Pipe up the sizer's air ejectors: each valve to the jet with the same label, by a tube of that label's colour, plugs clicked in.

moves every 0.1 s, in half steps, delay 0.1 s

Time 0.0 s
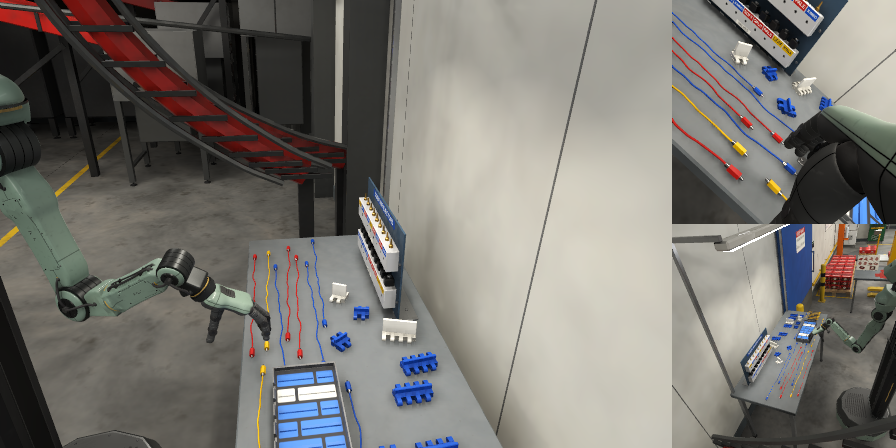C525 R435690487500600500596500529115t519487648i527625649m505626650r484626645e334670497

hold
Rm500498500
Ri497500500m500477498r500488501
Ri495500500m501448482r500451492
Ri493500499m502436455r502430465
Rm502453450r503440438
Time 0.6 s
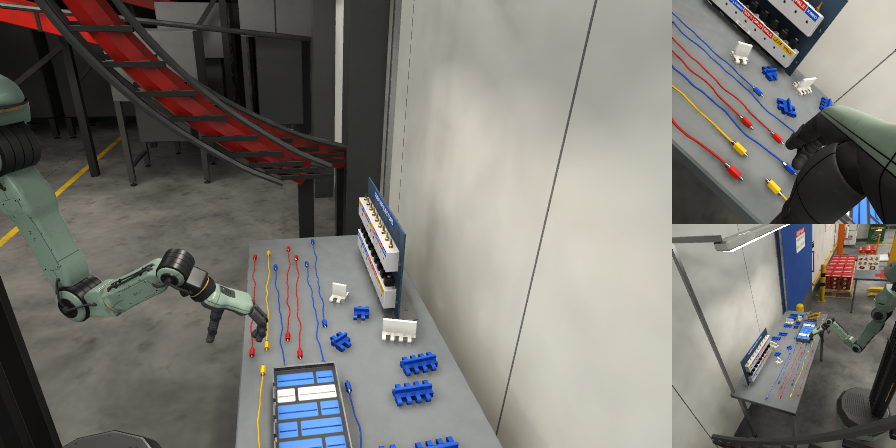C525 R435690487500600500596500529099t519487648i524624649m506586640r483592643e334670497

Rm502480464r504472445
hold
Rm500498492r500500491
Ri500501500m500500494
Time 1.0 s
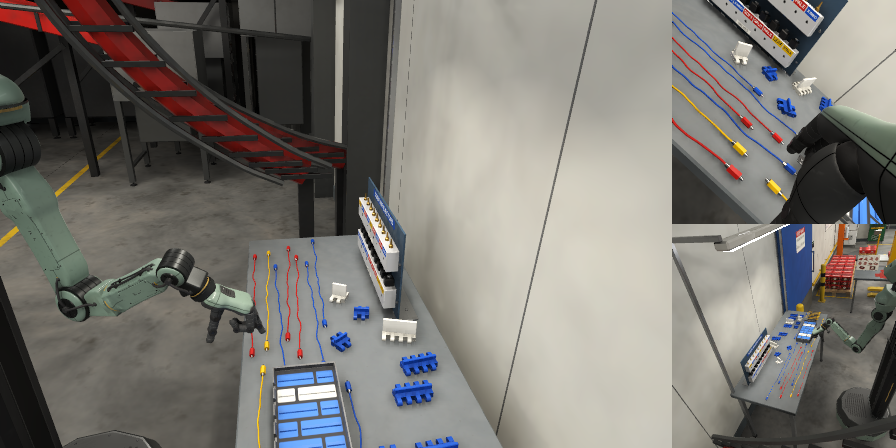C525 R435690487500600500596500529081t520487647i520621650m508553595r487548581e334670497

R501500514500502502500t500503501i500497500m500500496
R500502536499504506500t500507501i500494500
R497504568497508510500t500510501i500491500
R494504600497514512500t500511500i500490500
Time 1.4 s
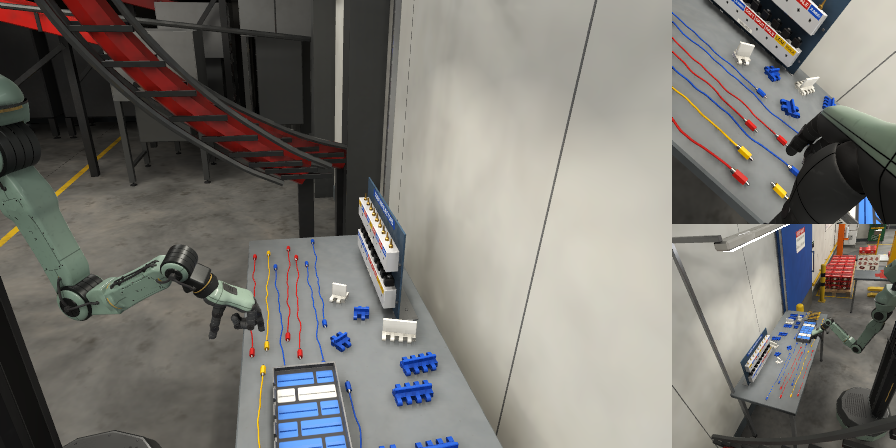C525 R435691495496600500597504526070t520494649i520614650m508553590r487548580e334670499

R488504617495518512500t500510500i500490500
R482500623495520508500t500510500i500489498
R476496620495520506500t500510500i500489492
R470492616496522502500t500510495i501490486
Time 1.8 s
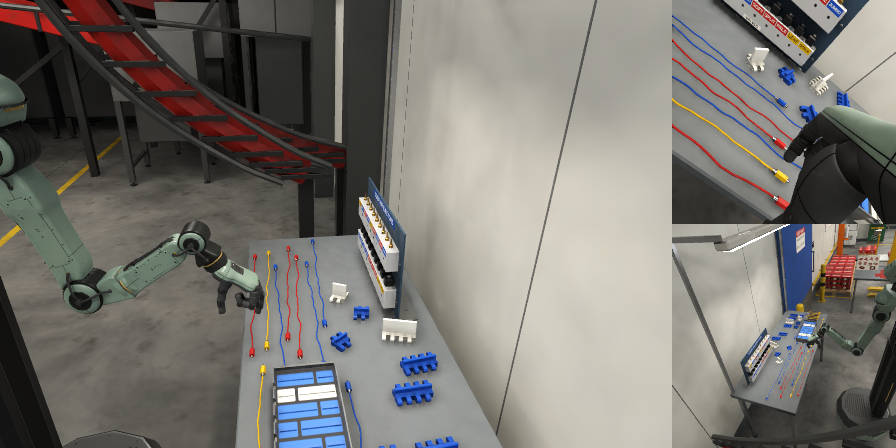C525 R432691518489599497599511512053t520505649i520601649m508553590r487548580e333671506

R466490613496522498500t501511488i502491483
R463486609497522494500t501510484i502492488
R459482604499522492500t501507487i501491495
R454478600501522488500t501507491i501490499
